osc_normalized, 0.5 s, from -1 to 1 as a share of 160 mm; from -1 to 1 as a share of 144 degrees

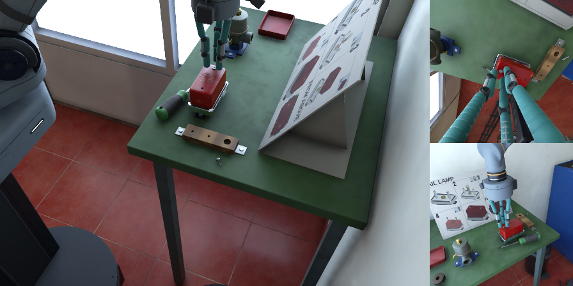R 394 443 102, -1 0 -100, 89 -46 -1, 19. Camera 660 -262 706, -22 60 -77, 93 36 1

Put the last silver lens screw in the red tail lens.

[0.066, -0.159, -0.007, 0.002, 0.000, 0.253, 0.70]
